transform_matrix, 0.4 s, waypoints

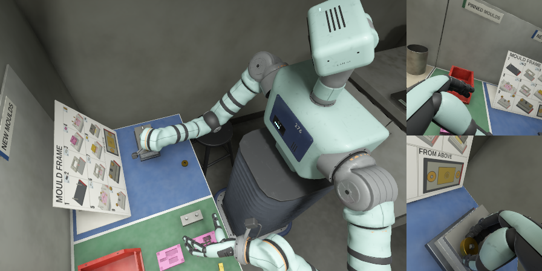R 527 -257 863, 0 -1 -100, 16 -99 1, 19, tips 7 24 103, 21 55 105, 5 56 105. L 438 165 1029, 21 -87 -44, -94 -30 15, 81, tips 13 10 103, 18 -89 104, 3 -89 105. Base. Camera 512 307 1682, -23 -54 -81, -94 34 4
right matrix: 0.988 0.155 -0.004 0.527 0.155 -0.988 -0.006 -0.257 -0.005 0.005 -1.000 0.863; gripper: 0.019; thumb: 0.007 0.024 0.103; index: 0.021 0.055 0.105; middle: 0.005 0.056 0.105
left matrix: 0.266 -0.942 0.206 0.438 -0.386 -0.300 -0.872 0.165 0.883 0.152 -0.443 1.029; gripper: 0.081; thumb: 0.013 0.010 0.103; index: 0.018 -0.089 0.104; middle: 0.003 -0.089 0.105
base: 0.000 0.000 0.000

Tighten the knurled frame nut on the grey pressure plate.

right matrix: 0.926 0.377 -0.003 0.527 0.377 -0.926 -0.002 -0.257 -0.003 0.001 -1.000 0.863; gripper: 0.022; thumb: 0.006 0.022 0.104; index: 0.021 0.057 0.105; middle: 0.005 0.058 0.105
left matrix: 0.267 -0.942 0.206 0.438 -0.385 -0.300 -0.873 0.166 0.884 0.153 -0.443 1.028
